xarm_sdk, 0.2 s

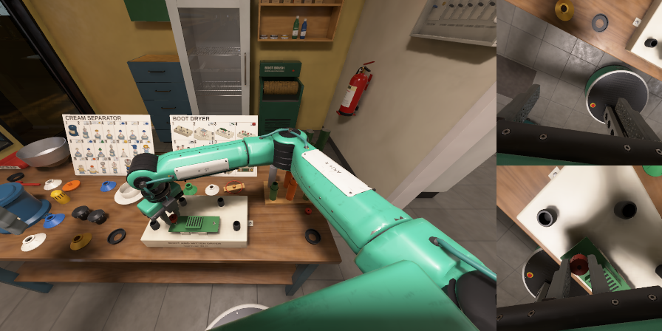R 479 146 126, -1 0 -100, 70 -71 0, 25. L 400 427 316, 0 0 -100, 0 -100 0, 110. Base. Head -15 42. Camera 135 -19 617, 72 -19 -67, -26 -97 0
right.set_servo_cartesian([479.0, 146.1, 125.6, -179.7, 0.2, 44.7])
right.set_gripper_position(192)
left.set_servo_cartesian([399.7, 427.5, 315.7, 179.9, 0.1, 0.0])
left.set_gripper_position(850)
base.move(0.0, 0.0, 0.0)
head.move(-15.0, 42.0)

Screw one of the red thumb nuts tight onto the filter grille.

right.set_servo_cartesian([479.6, 146.0, 124.7, -179.8, 0.2, 44.7])
right.set_gripper_position(116)
left.set_servo_cartesian([399.7, 427.4, 315.8, 179.9, 0.1, 0.0])
